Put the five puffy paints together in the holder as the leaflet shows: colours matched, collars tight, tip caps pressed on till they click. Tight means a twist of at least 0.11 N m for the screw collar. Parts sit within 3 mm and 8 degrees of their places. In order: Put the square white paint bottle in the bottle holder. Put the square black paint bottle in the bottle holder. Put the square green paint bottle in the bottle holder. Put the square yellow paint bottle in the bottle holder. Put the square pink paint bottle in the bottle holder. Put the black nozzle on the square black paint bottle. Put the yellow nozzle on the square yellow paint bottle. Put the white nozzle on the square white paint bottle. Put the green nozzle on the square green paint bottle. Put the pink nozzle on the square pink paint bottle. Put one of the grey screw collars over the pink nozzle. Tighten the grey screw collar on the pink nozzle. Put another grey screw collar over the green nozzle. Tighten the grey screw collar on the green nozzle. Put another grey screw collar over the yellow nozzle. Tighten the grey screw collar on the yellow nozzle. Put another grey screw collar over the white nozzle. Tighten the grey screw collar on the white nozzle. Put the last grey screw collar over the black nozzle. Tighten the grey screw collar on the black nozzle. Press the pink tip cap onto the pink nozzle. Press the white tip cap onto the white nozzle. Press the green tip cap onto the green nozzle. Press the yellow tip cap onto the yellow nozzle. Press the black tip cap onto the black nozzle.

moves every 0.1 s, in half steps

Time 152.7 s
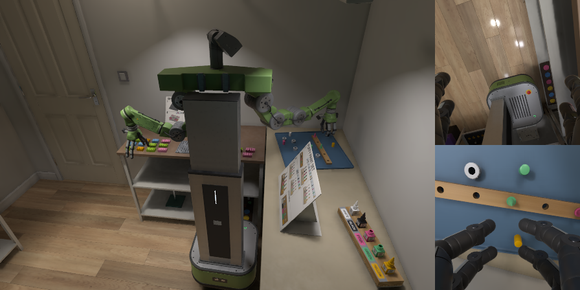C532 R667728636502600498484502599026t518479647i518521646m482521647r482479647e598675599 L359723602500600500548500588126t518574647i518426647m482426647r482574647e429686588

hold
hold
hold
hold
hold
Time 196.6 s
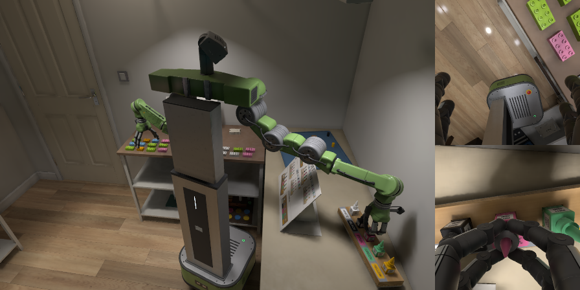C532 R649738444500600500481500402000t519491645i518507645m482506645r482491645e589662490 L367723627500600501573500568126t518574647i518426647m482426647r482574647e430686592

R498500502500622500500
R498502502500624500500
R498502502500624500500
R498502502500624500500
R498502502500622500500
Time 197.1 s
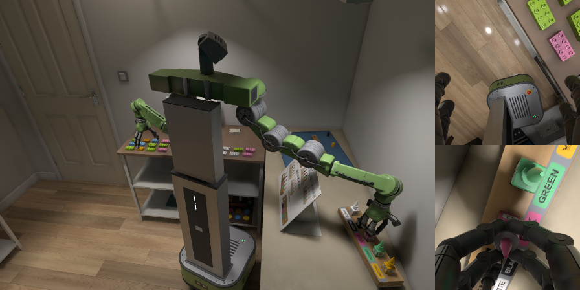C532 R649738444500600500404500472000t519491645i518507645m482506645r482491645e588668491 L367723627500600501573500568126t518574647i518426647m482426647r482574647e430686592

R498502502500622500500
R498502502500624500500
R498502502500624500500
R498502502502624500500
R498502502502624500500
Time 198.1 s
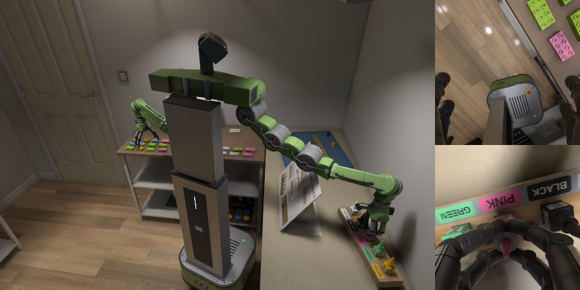C532 R650739445500600500532500595000t519491645i518506645m482506645r482491645e588673491 L367723627500600501573500568126t518574647i518426647m482426647r482574647e430686592

R498502500502624500500
R498502500500624502500
R498502500500624502500
R498502502500622500500
R498502500500624500500
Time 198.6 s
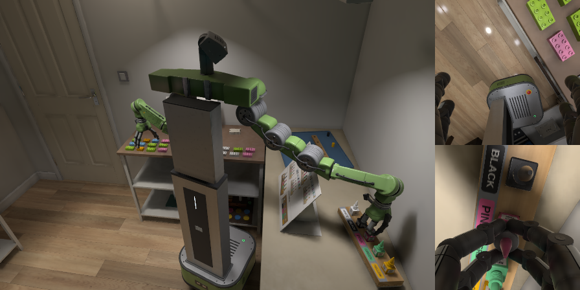C532 R650739444500600500599500515000t519491645i518506645m482506646r482491645e588673491 L367723627500600501573500568126t518574647i518426647m482426647r482574647e430686592

R496502500500624500500
R496502500500624500500
R498502502500624500500
R498502502500602500500t500504498i500493497m500493497r500507497
R498500502500556500500t500501500i500499500m500499500r500501500
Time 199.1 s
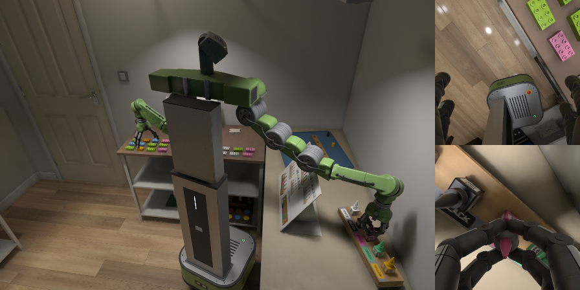C532 R650739444500600500563500422000t519491645i518507645m482506646r482491645e588673491 L367723627500600501573500568126t518574647i518426647m482426647r482574647e430686592

Rt500499500i500501500m500501500r500499500
Rt500498500i500501500m500501500r500498500
Rt500498500i500502500m500502500r500498500
Rt500497500i500502500m500502500r500497500
Rt499491500i500510500m500511500r500491500
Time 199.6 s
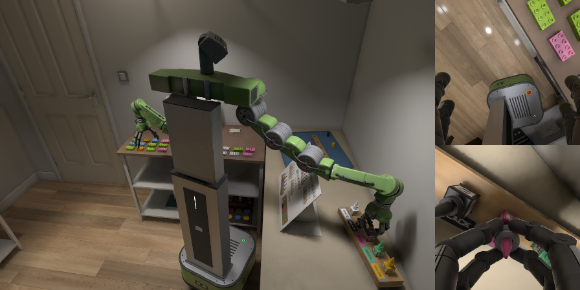C532 R650739444500600500556500417006t519488646i518509646m482509646r482488645e588674491 L367723627500600501573500568126t518574647i518426647m482426647r482574647e430686592

Rt499490501i500512501m500513501r500489501
Rt499494501i500513501m500514501r500492501
R498498500500492500500i500507501m500507501r500497501
R498496500500454500500t500499500r500499500
R498496500500414498500m500499500r500499500
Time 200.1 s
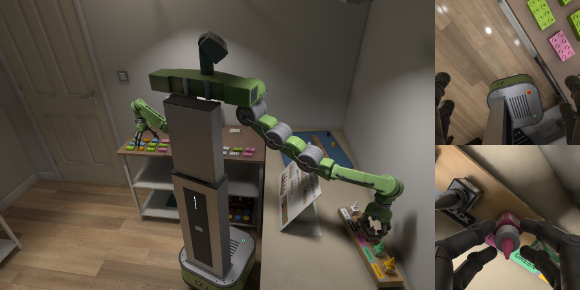C532 R650739444500600500572500431027t518480646i518522647m482523647r482479646e588673491 L367723627500600501573500568126t518574647i518426647m482426647r482574647e430686592

R500498502500390498500
R500498502500386500500t500499500i500499500
R500496500498386500500
R498498500500384500500
R498498502500384500500
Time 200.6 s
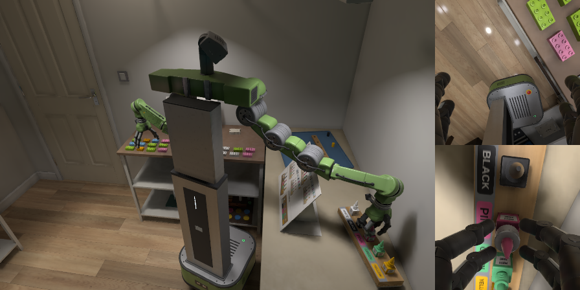C532 R650739444500600501597500525027t519479646i518521647m482521647r482478646e588673491 L367723627500600501573500568126t518574647i518426647m482426647r482574647e430686592

R498498502500386500500
R500498502500386500500
R498498502500384500500
R500496502500384500500
R498498502498386500500
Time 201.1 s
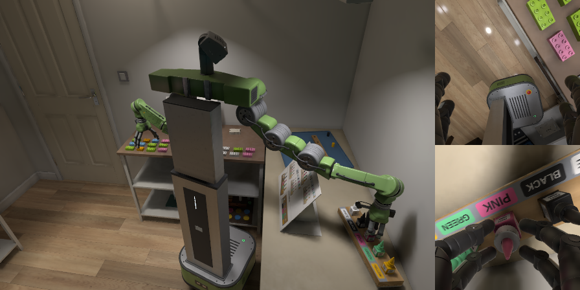C532 R650739444500600501530500596027t519479646i518521647m482521647r482478646e588671490 L367723627500600501573500568126t518574647i518426647m482426647r482574647e430686592

R500496502498386498500
R498500502500386500500
R498498502500384500500
R498496500500384500500t500502500i500497500m500497500r500502500
R496498502500386500500i500496499m500496499r500503500
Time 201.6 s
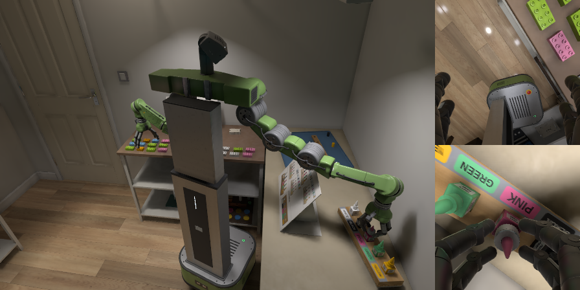C532 R650739444500600500434500575025t519479646i518520647m482520647r482479646e588670491 L367723627500600501573500568126t518574647i518426647m482426647r482574647e430686592

R498496500500386500500t500506498i500491497m500491497r500508498
R498498500500386498500t500499500i500499500m500499500r500499500
R498498500500384498500t500503499i500496499m500495499r500504499
R498498502500384500500t500500501i500502501m500501501r500499501
R498498502498392500500t500503501i500498501m500497501r500503501
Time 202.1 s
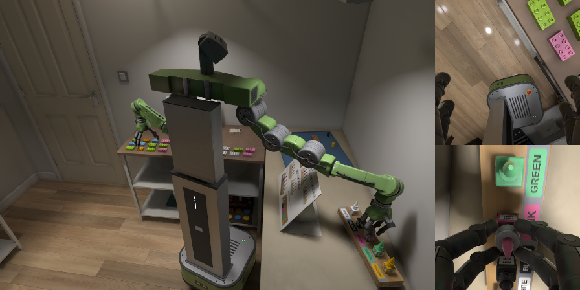C532 R650739444500600500401500484017t519483646i518515645m482515646r482483646e589667490 L367723627500600501573500568126t518574647i518426647m482426647r482574647e430686592

R498500502498430500500t500503501i500498501m500497501r500503501
R498502502t500504501i500497501r500504501
Rt500505500i500496500m500495500r500505500
Rt500505500i500495500m500495500r500505500
Rt500506500i500495500m500495500r500506500
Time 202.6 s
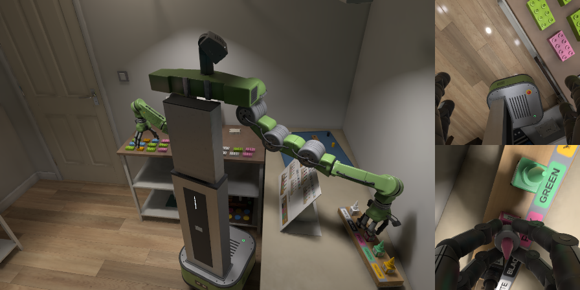C532 R650739444500600500407500464009t519488647i518512647m482511647r482488647e589667491 L367723627500600501573500568126t518574647i518426647m482426647r482574647e430686592

Rt500501500i500500499m500500499r500505500
R498500502500508500500t500504498i500495498m500495498r500505498
R498500502500546500500t500507496i500489495m500488495r500509495
R498498500500588500500t500511495i500483493m500483493r500513493
R498498500500610500500r500513493
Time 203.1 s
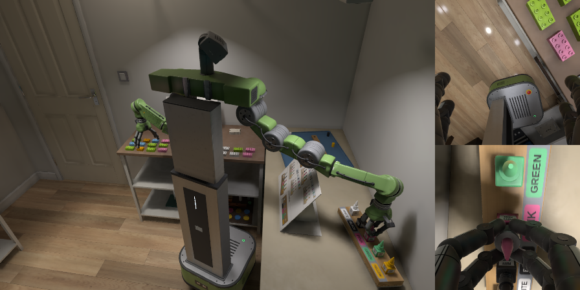C532 R650739444500600500400500504002t519491646i518509646m482507646r482492646e589668491 L368723627500600501573500568126t518574647i518426647m482426647r482574647e430686592

R500498500500614498500r500513494
R498498502500616498500t499509496
R498498502500616500500
R498498502500616500500
R498498502500616500500
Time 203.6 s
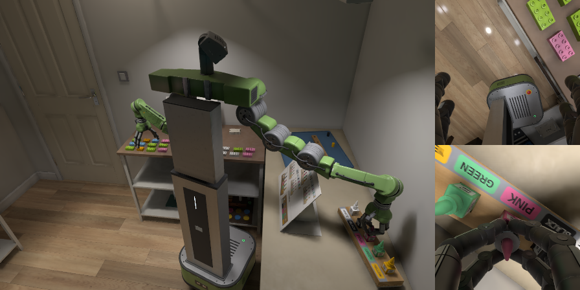C532 R650739444500600500451500587001t519492646i518509646m482506646r482492645e588671491 L367723627500600501573500568126t518574647i518426647m482426647r482574647e430686592

R498498502500616500500
R500498500500616500500
R498498500500616500500
R498498502500616500500
R498498502500616500500
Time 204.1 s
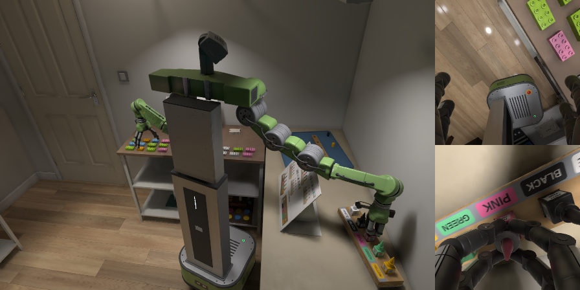C532 R650739444500600500540500592001t519492646i518509646m482506646r482492645e588672491 L367723627500600501573500568126t518574647i518426647m482426647r482574647e430686592

R498498502500616500500
R498498500500616498500
R498498502500616498500
R498498502500616500500
R498498502502616500500
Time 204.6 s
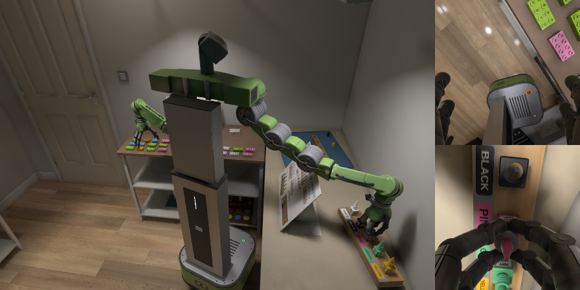C532 R650740444500600500600500503001t519492646i518509646m482506646r482492645e588673491 L367723627500600501573500568126t518574647i518426647m482426647r482574647e430686592

R498498500500616500500
R498498500500616500500
R500498502500616500500
R498498502500610500500t500506497i500490496m500491496r500509496
R498498502500572500500t500502499i500497499m500497499r500503499
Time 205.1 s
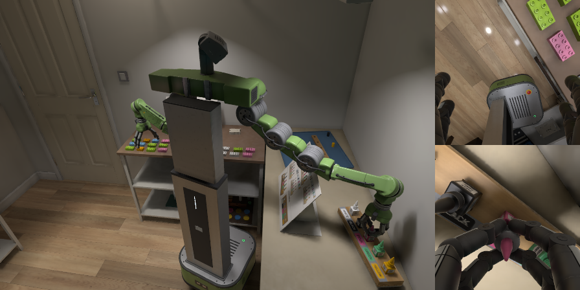C532 R650740444500600500557500418002t519492646i518509646m482506646r482492645e588673491 L367723627500600501573500568126t518574647i518426647m482426647r482574647e430686592

R498496502t500499500i500501500m500501500r500499500
Rt500499500i500501500r500499500
Rt500498500i500501500m500502500r500499500
Rt500498500i500502500m500502500r500498500
Rt499494500i500506500m500508500r500494500
Rt499490500i500510500m500512500r500490500
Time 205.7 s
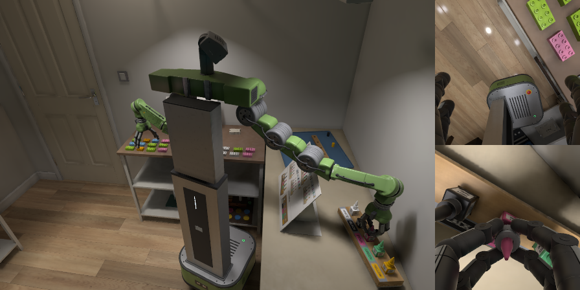C532 R650740444500600500553500415009t519488646i518513646m482510646r482488646e588673491 L367723627500600501573500568126t518574647i518426647m482426647r482574647e430686592

Ri500511500m500513500
Rt500496500i500507500
R498498500500498500500t500498500i500503500m500504500r500497500
R498498502500464500500
R498498502500418500500m500499500
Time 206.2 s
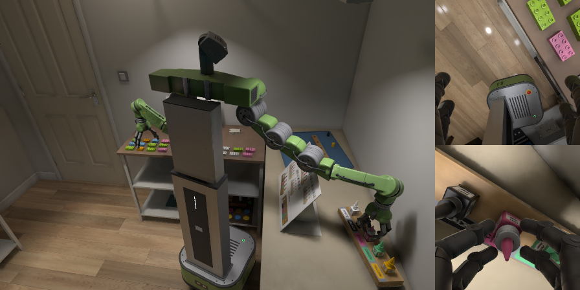C532 R650739444500600500560500420027t519479646i518522646m482522646r482480646e588673491 L367723627500600501573500568126t518574647i518426647m482426647r482574647e430686592

R498498502500390498500
R498500502500382500500
R498498500500382500500m500500501r500499501
R498496500500382500500
R498498502500382500500
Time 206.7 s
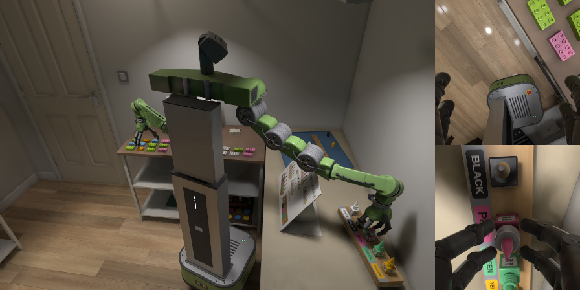C532 R650739444500600500600500509028t519479646i518522646m482522647r482478647e588673490 L367723627500600501573500568126t518574647i518426647m482426647r482574647e430686592

R498498502500382500500
R498498502500382500500
R498498502500384500500
R498498502500382500500
R500498502500382498500
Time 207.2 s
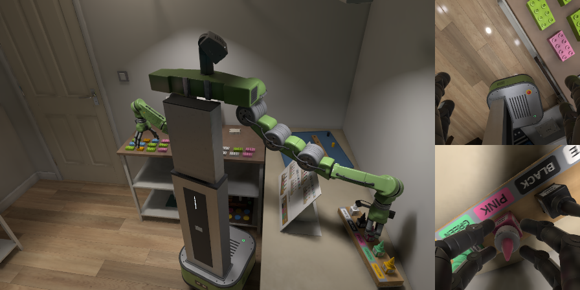C532 R650739444500600500542500591028t519479646i518522646m482522647r482478647e588672491 L367723627500600501573500568126t518574647i518426647m482426647r482574647e430686592

R498498500500382498500
R498498500498382500500
R498498502498382500500
R498498502500382500500i500499501m500498500r500503500
R498498502500384500500i500499500m500497499r500503499
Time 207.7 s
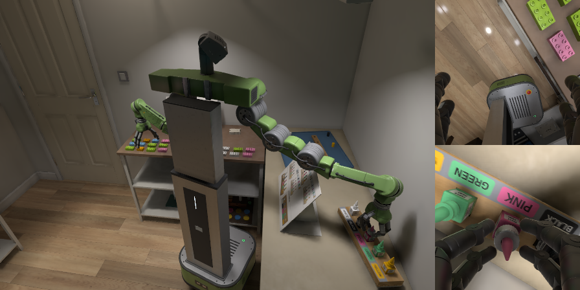C532 R650739444500600500442500582028t519479646i518522646m482522647r482479647e588670491 L367723627500600501573500568126t518574647i518426647m482426647r482574647e430686592

R498498500500384500500t500504499i500493498m500492497r500508497
R500498502500382500500t500503501i500497500m500498500r500502500
R500496500500382498500t500502500i500496499m500496499r500504499
R500496502500382498500t500499501i500501501m500502501r500498501
R496498502498386500500t500504500i500496501m500497501r500503501
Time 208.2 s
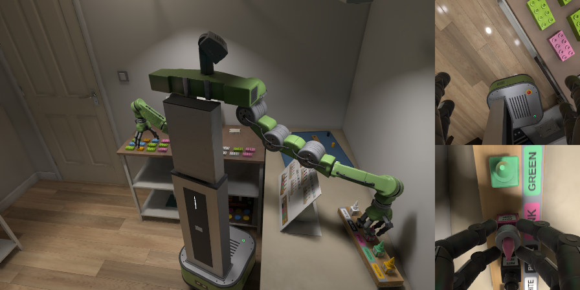C532 R650739444500600500400500502021t519482646i518518646m482517646r482484646e589667490 L367723627500600501573500568126t518574647i518426647m482426647r482574647e430686592

R498500502498420500500i500497501m500497501r500503501
R498502500500464500500t500505500i500496500
Rt500505500i500494500m500495500r500505500
Rt500505500m500495500r500505500
Rt500505500i500495500m500495500r500505500
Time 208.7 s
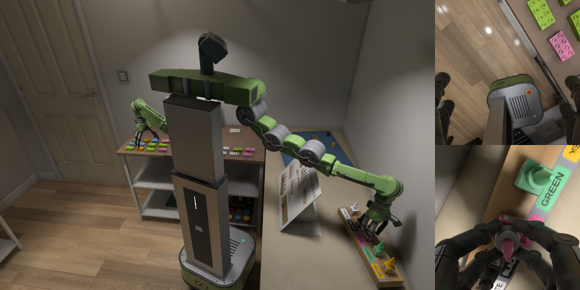C532 R650740444500600500410500457008t519488647i518512647m482512647r482488647e589666490 L367723627500600501573500568126t518574647i518426647m482426647r482574647e430686592

Rt500505500i500494500m500494500r500506500
R498498502500504500500t499500500i500494500m500500499r500506500
R498500502500540500500i500493499m500500499r500507499
R498500502500586500500t500505498i500493497m500492497r500507497
R498500502500616500500t500511496i500489494m500486495r500511494
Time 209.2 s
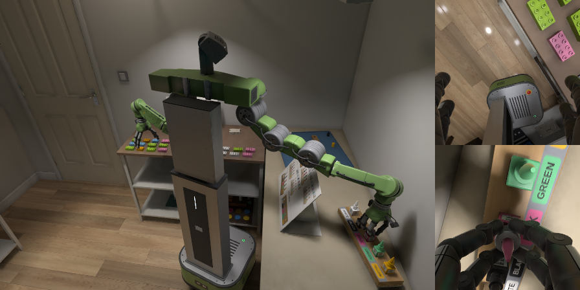C532 R650740444500600500401500484004t518489647i518509648m482511647r482492648e589667490 L367723627500600501573500568126t518574647i518426647m482426647r482574647e430686592

R498500502500626500500t500514494i500485492m500482492r500515492
R498500502500626500500t500512495m500484493r500515492
R498498502500626500500
R498498502500626500500i500485493r500515493
R498498500500626500500
